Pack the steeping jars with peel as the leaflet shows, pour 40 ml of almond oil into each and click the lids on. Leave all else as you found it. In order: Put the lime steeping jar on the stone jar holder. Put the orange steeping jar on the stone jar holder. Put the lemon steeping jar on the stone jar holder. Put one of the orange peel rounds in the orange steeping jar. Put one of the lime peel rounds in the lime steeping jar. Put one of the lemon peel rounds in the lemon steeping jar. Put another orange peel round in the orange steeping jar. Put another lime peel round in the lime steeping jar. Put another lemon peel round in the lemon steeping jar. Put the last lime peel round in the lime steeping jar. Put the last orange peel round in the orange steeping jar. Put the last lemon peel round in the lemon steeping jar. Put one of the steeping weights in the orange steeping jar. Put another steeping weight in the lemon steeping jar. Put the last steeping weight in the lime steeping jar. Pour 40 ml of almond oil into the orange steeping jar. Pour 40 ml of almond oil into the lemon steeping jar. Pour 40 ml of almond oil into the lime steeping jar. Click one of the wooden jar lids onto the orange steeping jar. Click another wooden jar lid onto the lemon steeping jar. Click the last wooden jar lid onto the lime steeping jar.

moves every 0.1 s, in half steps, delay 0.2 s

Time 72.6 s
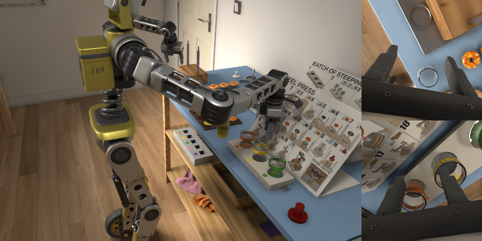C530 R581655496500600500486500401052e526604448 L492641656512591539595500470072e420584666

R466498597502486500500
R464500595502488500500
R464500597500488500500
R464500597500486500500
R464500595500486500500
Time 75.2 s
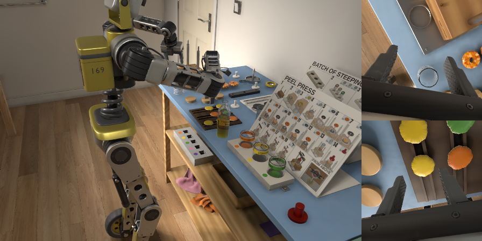C530 R535669588500600500533500406052e527615516 L491641656512591539595500470072e420585666

R501538498
R500528500500500500497
R500518500500500500496
R500510500
R500504500500500500497
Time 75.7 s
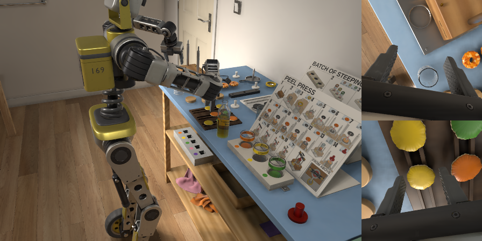C530 R535678588500600500533500406048e526618517 L491641656512591539595500470072e420585666

R500500500
R500500500500500500497
hold
R502500500500500500497
hold
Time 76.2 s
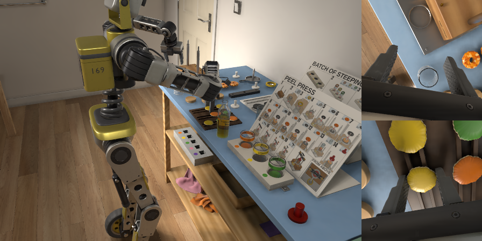C530 R535679588500600500533500406042e526618517 L491641656512591539595500470072e420585666

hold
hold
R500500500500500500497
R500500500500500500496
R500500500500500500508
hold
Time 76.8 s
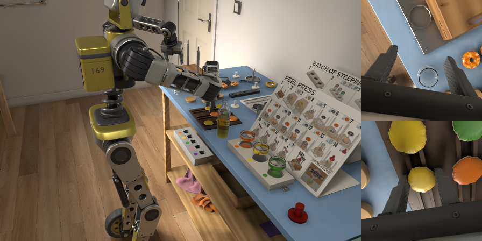C530 R535679588500600500533500406038e526618517 L492641656512591539595500470072e420585666

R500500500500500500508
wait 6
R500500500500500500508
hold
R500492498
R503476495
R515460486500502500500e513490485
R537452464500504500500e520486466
